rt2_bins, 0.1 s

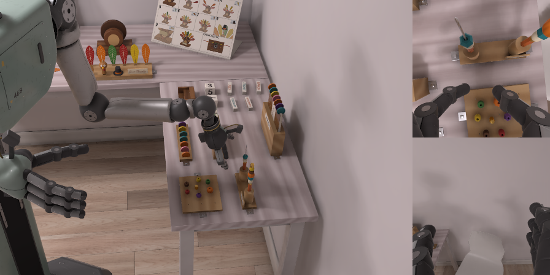R 475 -345 651, 89 43 -18, 44 -90 2, 126, tips 0 -75 145, 23 74 147, 0 74 147, -23 74 147. L 579 348 122, 32 9 -94, 25 -97 -1, 31, tips 0 25 145, 23 -102 130, 0 -23 146, -23 -102 129. Base. Camera 899 -936 1334, -22 73 -64, 95 31 3

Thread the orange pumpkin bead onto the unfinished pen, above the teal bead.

0 128 128 128 128 128 128 0 128 128 128 128 128 128 128 128 128 128 128 128 118 118 121 129 127 116 191 128 128 128 128 128 128 128 128 128 128 128 128 128 128 128
